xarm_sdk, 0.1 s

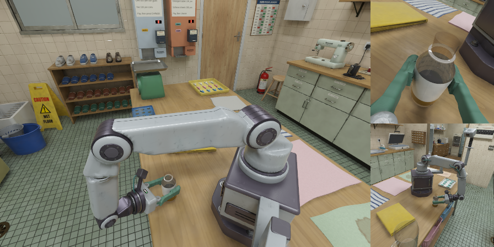R 253 70 62, -33 -89 -31, -94 35 0, 44. Camera 40 381 566, 37 -75 -55, -89 -45 0
arm.set_servo_cartesian([253.2, 70.3, 62.1, 179.8, -71.9, -110.1])
arm.set_gripper_position(373)

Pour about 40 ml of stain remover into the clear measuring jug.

arm.set_servo_cartesian([254.9, 69.0, 75.0, 178.6, -72.2, -108.6])
arm.set_gripper_position(289)
